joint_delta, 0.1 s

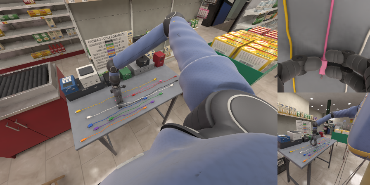R joints 95 41 -124 109 -55 -5 -19, 680 -221 3, 0 8 -100, -99 11 1, 4, tips 0 -15 158, 15 11 159, -15 13 159. Torso joints 841. Base. Head -36 50. Camera 120 -52 772, 52 -38 -77, -59 -81 0

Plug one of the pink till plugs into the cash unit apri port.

R512504507510488508512496t500512492i500491495m500489494
